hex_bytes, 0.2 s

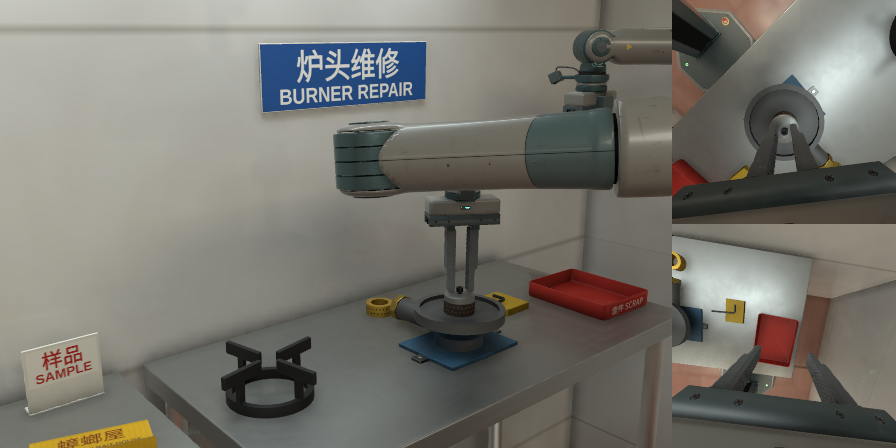R 545 270 1541, 0 100 0, 79 0 61, 84. L 224 436 1254, 0 100 -1, -100 0 -8, 24. Base. Camera 559, 0 24 97, 100 2 0

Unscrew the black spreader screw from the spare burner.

80080080080080080057F8057FD7FE8047F8D2ECFC800800800
